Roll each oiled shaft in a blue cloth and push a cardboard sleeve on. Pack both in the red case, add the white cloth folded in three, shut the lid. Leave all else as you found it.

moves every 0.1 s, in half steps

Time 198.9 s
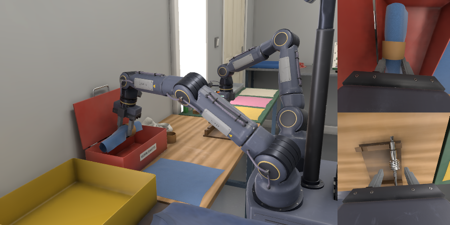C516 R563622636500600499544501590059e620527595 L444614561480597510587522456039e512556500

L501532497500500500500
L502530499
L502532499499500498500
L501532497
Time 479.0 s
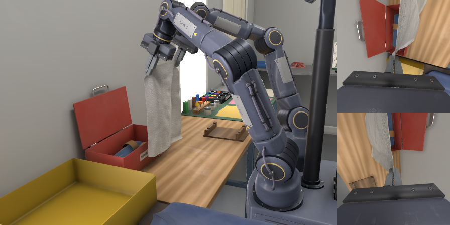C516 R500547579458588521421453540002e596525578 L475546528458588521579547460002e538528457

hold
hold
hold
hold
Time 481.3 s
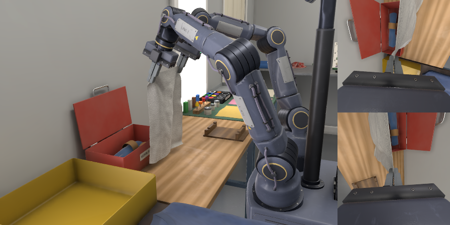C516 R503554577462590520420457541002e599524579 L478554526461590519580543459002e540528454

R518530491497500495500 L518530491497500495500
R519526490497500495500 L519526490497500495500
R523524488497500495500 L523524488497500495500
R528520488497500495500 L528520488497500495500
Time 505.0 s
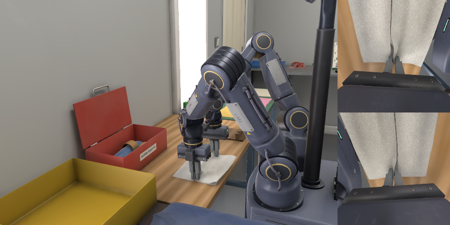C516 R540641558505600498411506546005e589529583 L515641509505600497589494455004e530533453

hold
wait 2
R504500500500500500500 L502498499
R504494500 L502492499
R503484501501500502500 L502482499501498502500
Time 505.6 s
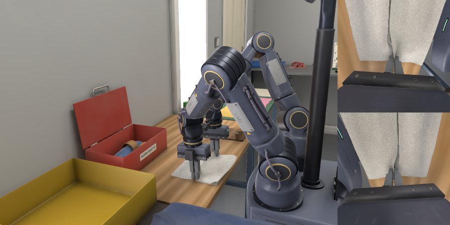C516 R540640558506600498411506545004e589529583 L515640509505600497589494455004e531532453

R502474499501500502495 L502474499502500504495
R502466499502500504500 L504466498502500504500
R500462500 L502462499
R503460501502500504500 L502460499501500502500
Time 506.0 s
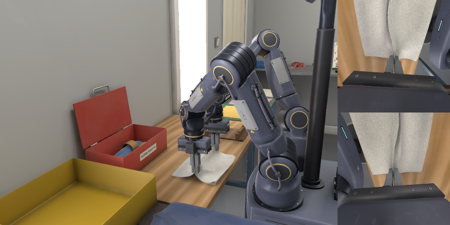C516 R540633558503600499411504546003e594527583 L516633509503600498589496455003e536530451

R502462499 L502462499502500504500
R502462499502500504500 L502460499502500504500
R500462500502500504500 L503460501502500504500
R500462500502500504500 L500462500
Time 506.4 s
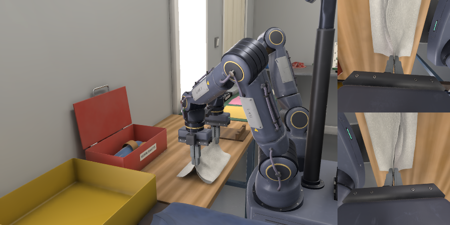C516 R540626558501600500411501546003e600525583 L516626509501600499589498455003e543527448

R498460501 L498460501502500504500
R494460501501500502500 L492460502
R489460501502500504500 L490460503501500502500
R486460503 L486460503501500502500
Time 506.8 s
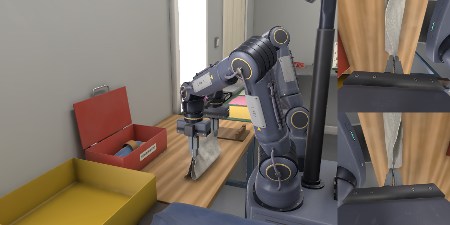C516 R538617558499600501411499546003e604524583 L514617509500600500589500455003e547526446

R484458504502500504500 L485460501502500504500
R486462503 L485462501
R483462502502500504500 L483462502502500504500
R477464503502500504500 L478464505502500504500
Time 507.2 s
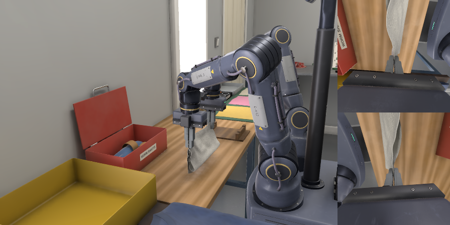C516 R535610559498600502411497545003e605524583 L510609510498600501589502455003e550526446

R470466507503500505500 L470466507503500505500
R462470509503500505500 L462468509503500505500
R455472510503500505500 L455472510503500505500
R453474509504500507500 L451474510504500507500
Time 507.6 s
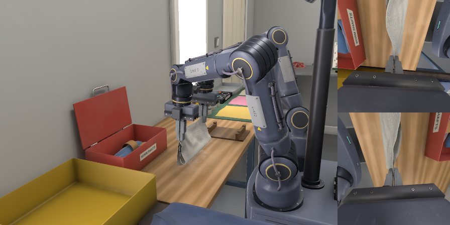C516 R527603561494600503411494545003e602524582 L502603511495600503589506455003e548526446

R449474511504500507500 L448474509502500508500
R451474510504500507500 L451474510502500508500
R449474511504500507500 L450472513504500507500
R448472509505500509500 L449472511504500507500
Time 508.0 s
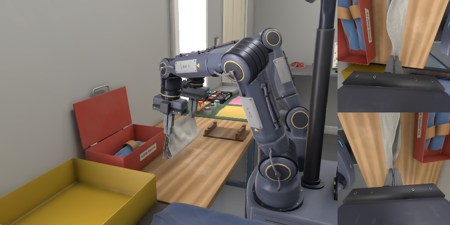C516 R515597563489599506412488545003e596526581 L490597514489599505589512455003e543527448

R449472511505500509500 L449474511505500509500
R449474511504500507500 L449474511505500509500
R451474510504500507500 L451474510504500507500
R455476510504500507500 L455476510504500507500
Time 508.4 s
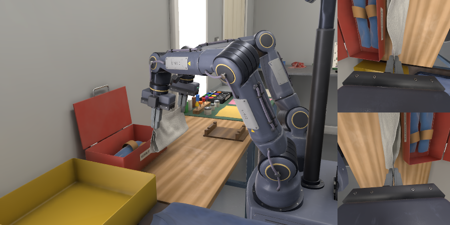C516 R504592565484598509412482545003e589528580 L479592516484599507588517455003e538529450

R462478509504500507500 L462478509503500505500e476512506
R471482506 L472482508503500505500
R483490502 L481488503
R494494501501500502500
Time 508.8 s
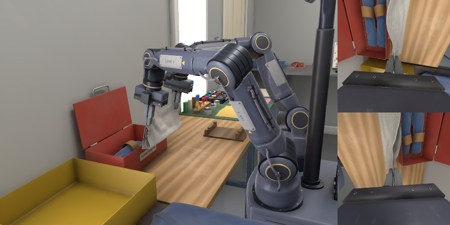C516 R498589566482598510413480544003e585529578 L473589517482598509587520456003e535531451

hold
hold
hold
hold
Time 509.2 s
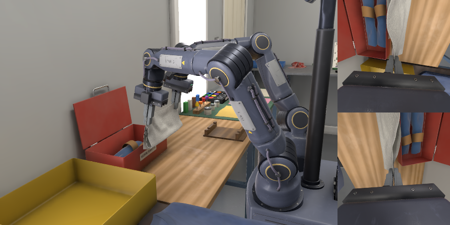C516 R498589566482598510413479544003e585529578 L473589517482598509587520456003e535531451

hold
hold
hold
hold
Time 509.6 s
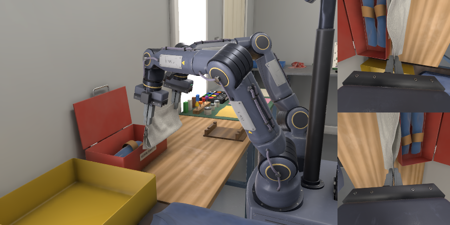C516 R498589566482598510413479544003e585529578 L473589517482598509587520456003e535531451

hold
hold
hold
hold
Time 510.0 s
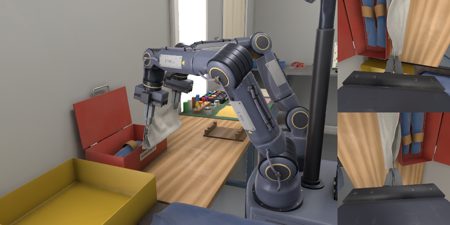C516 R498589566482598510413479544003e585529578 L473589517482598509587520456003e535531451

R496500502501500502500 L495498503501500502500
R489500506502500504500 L489500506502500504500
R478498509503500505500 L478500509503500505500
R469498514502500508500 L468500512505500509500
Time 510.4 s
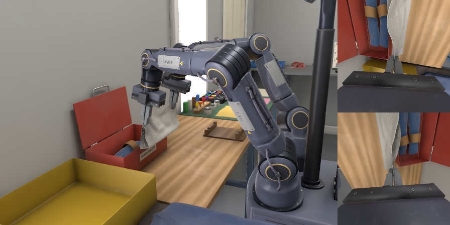C516 R494589567479597511413476544003e583530578 L470589518479597510587523456003e533531452

R461500516503500510500 L460500514506500511500
R457500518506500511500 L456500516506500511500
R455498517506500511500 L453500518506500511500
R455498517506500511500 L453502518506500511500
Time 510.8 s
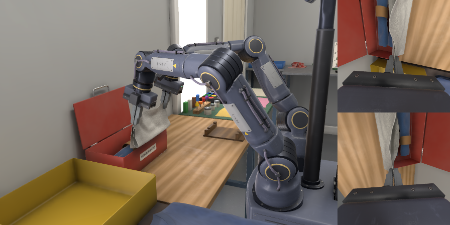C516 R485589571473595514415469543003e579532577 L460590521473595514585531457003e529533454

R451498519506500512500 L453500518504500512500
R451498519506500512500 L452500516504500512500
R453498518506500511500 L453500518506500512500
R453498518506500511500 L450500517506500512500
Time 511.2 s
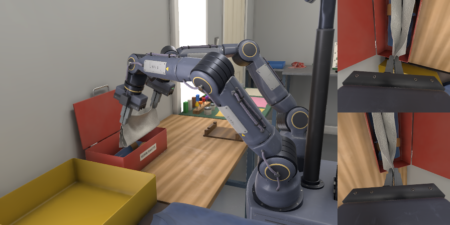C516 R474589574466592518418461542003e573536576 L449590525465592517582539458003e524536457

R456498519506500511500 L455500517506500511500
R457498518506500511500 L456500516506500511500
R459502517506500511500 L461504516506500511500
R461506516506500511500 L461506516506500511500
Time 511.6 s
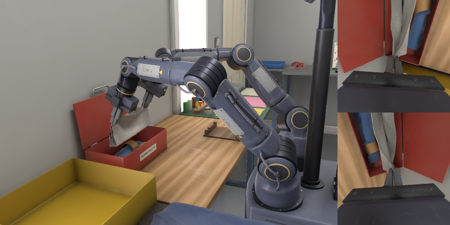C516 R465590578459589522421454540003e567540575 L440591528459589520579546460003e520539460

R465510516504500512500 L465512516505500509500
R472514515503500510500 L470514516505500509500
R476518515505500509500 L474516516505500509500
R474520516505500509500 L476518515505500509500
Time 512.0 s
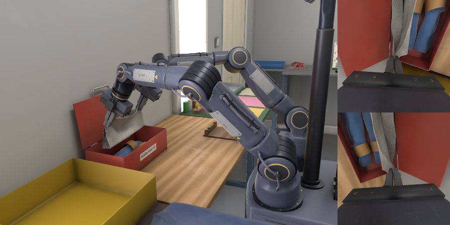C516 R458593581454585524424448539003e564543575 L433595531454586523576552461003e517542462

R474520516505500509500 L476520515505500509500
R476518515504500507500 L476520515505500509500
R478518514504500507500 L478518514504500507500
R480518513504500507500 L479516511504500507500
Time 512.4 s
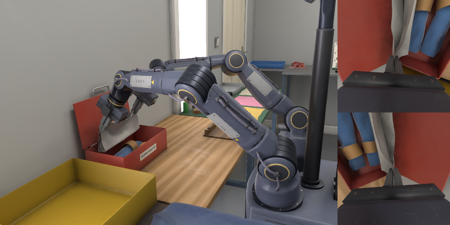C516 R452598584450582526427443537003e561546575 L428599534450582525574557463003e514544464

R484518508503500505500 L484518508e484516504
R489518506502500504500 L489520506500500504500e485516501
R496520505 L496520505e490512503
R501522502501500502500 L499520503501500502500
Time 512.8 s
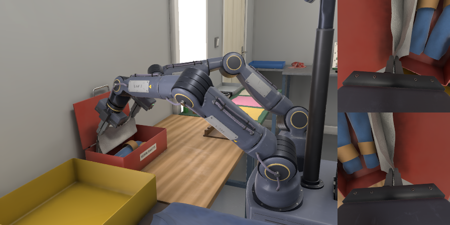C516 R450602585448581527428441537003e559547575 L425604535448581526572558463003e511547465

R501520502 L501520502
R501520502 L502520499
R503520501 L503520501
R504518500 L504518498
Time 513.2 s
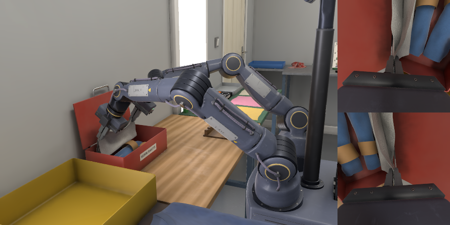C516 R450607585448581527428441537003e558548575 L425608535448581526572559463003e511548465

R508516498499500498500 L507516496499500498500
R513516495498500496500 L513516495498500496500
R519514493497500495500 L519514493497500495500
R522512491496500493500 L521512489496500493500
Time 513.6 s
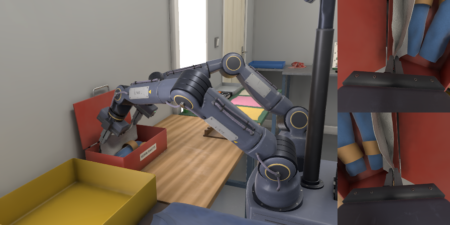C516 R452610584450583526426444537003e559548575 L428612534450583525574556462003e511548464

R523512488496500493500 L523512488496500493500
R523512488496500493500 L524512490496500493500
R526512489496500493500 L526512489496500493500
R526514489494500492500 L526512489495500491500
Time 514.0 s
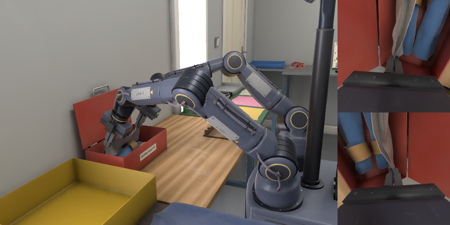C516 R457613582455586524423449539003e560547576 L432615532455586523577550461003e512547463

R524512490494500492500 L523512488496500493500
R522512491496500493500 L522510491496500493500
R522512491496500493500 L522512491495500491500
R521514489495500491500 L522512491495500491500
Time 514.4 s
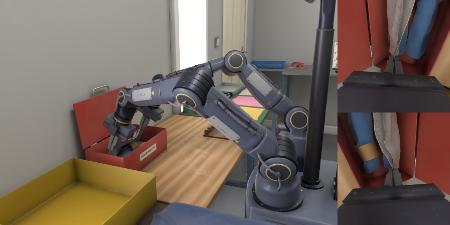C516 R461616580460589521421455541003e561546577 L436618530460590520580545460003e512546462

R520514492495500491500 L519514490495500491500
R521514489495500491500 L521512489494500492500
R522512491495500491500 L522514491494500489500
R522514491494500489500 L522512491495500491500
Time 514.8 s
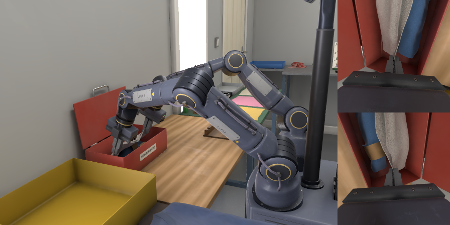C516 R465619578466592518418461542003e561546577 L440621527466593517583538458003e512547462

R520514492494500489500 L520512492495500491500
R519512490495500491500 L520512492495500491500
R519510493496500493500 L518512491495500491500
R517510493496500493500 L516510492496500493500
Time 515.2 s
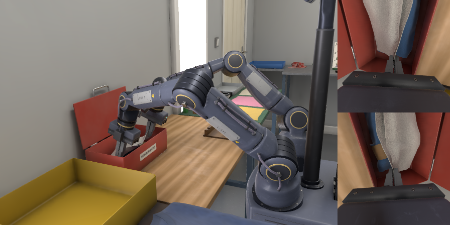C516 R469622576472595515416468543003e561547578 L444624526472595514585531457003e512547461

R513508495497500495500 L513506495497500495500
R510504497498500496500 L510504497498500496500
hold
hold
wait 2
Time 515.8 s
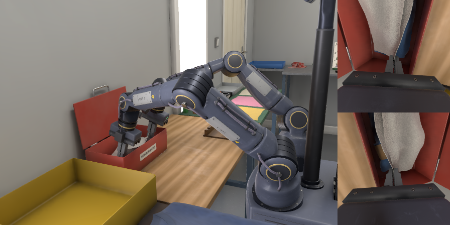C516 R470623575474596514415471543003e561547578 L445625525474596513585529457003e512547461

hold
R502502499499500498500 L502500499499500498500
R504504498 L504504500
R504508498498500496500 L504510500496500497500
R504508500497500495500 L504512500495500496500
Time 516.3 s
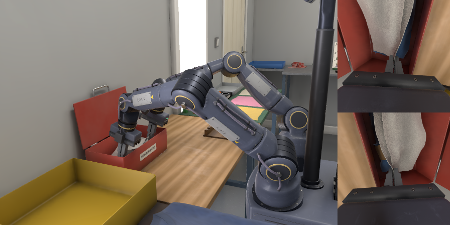C516 R470624575475596514415472543003e560548578 L445625525475596513586528457003e511548462

R504510500497500495500 L504512500497500495500
R504512498497500495500 L505512502498500496500
R504510498 L505512502498500496500
R504508500498500496510 L503510501498500496510
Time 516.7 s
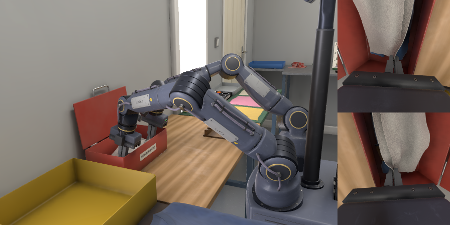C516 R470627575479597512413476544003e558550578 L446629525478597510587524456003e509549463

R503504501498500496506 L503506501498500496506
R500502500499500498512 L503502501499500498512
L501498502
R501498502500500500508 L499496503500500500508
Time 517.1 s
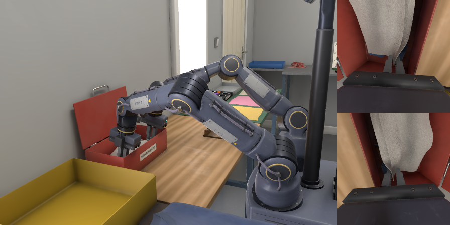C516 R470628575480597511413478544008e557551579 L446630525480598510587522456015e509550464

R499498503 L499496503
R499498503498500501513 L499498503
hold
hold
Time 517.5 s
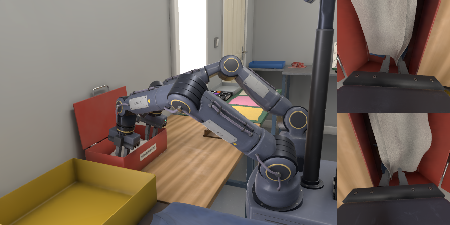C516 R470628575480597510413478544022e557551579 L445630526480598510587522456021e508551464

hold
R503496501 L504494498
R504488500 L504486500
R505478497 L506480499
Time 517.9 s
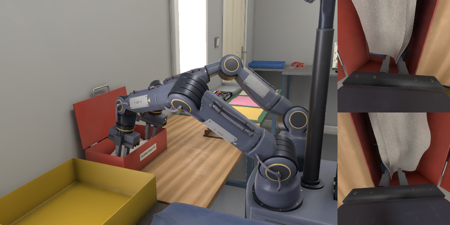C516 R470626575480597510413478544022e557551579 L446628525480598510587522456021e509550464

R507474496 L508474498
R509472495 L507472496
R510472497 L508472498
R508472498 L507472496500500500503
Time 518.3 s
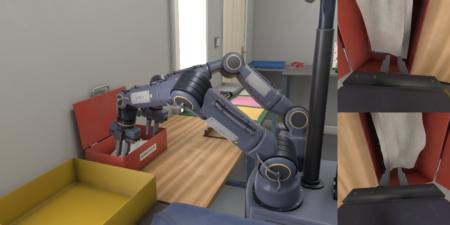C516 R471621574480597510413478544022e559548579 L447624525480598510587522456021e510548463

R508470498501500502500 L507466496501500502500
R508466498502500504506 L504464495502500504507
R507460501502500504500 L506458495502500504500
R509460504502500504511 L503454494502500504506
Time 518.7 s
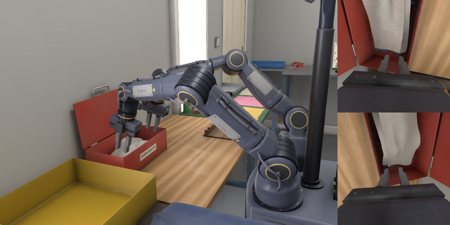C516 R472614574478597511414475544033e562545578 L448615524478597511586524456033e513545462

R509458504503500505500 L503450494503500505500
R509458504503500505504 L503450494503500505504
R508456503503500505500 L503450494503500505500
R508456503503500505503 L503452494503500505500
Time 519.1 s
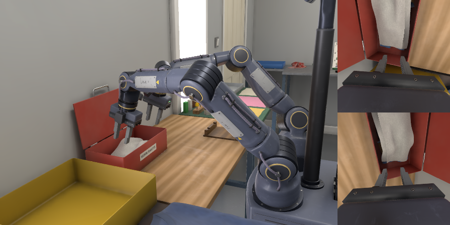C516 R474605575474596513415471543040e566542578 L448605522475596513585528456037e517541460

R508464503503500505500 L503460494503500505500e508494489
R508474503 L503470496
R504486503 L501484497
L503492501500500500503
